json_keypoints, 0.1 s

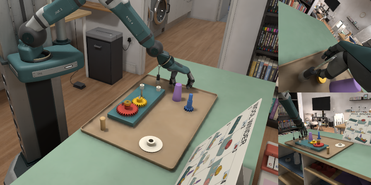R 466 526 31, 10 12 -99, 64 75 15, 38, tips 15 20 124, 21 73 125, 4 73 125. Camera 1184 -316 640, -67 54 -52, 61 79 4
{"arm": {"points": [454.3, 512.4, 150.0, 447.9, 504.7, 26.9, 485.0, 548.2, 35.9], "thumb": [15.3, 20.2, 124.0], "index": [21.4, 73.1, 125.4], "middle": [4.0, 73.1, 125.1]}}

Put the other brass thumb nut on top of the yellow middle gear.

{"arm": {"points": [454.1, 511.2, 157.8, 446.6, 501.8, 34.9, 483.7, 545.3, 42.9], "thumb": [15.6, 20.7, 124.1], "index": [21.0, 73.2, 125.4], "middle": [3.9, 73.3, 125.1]}}
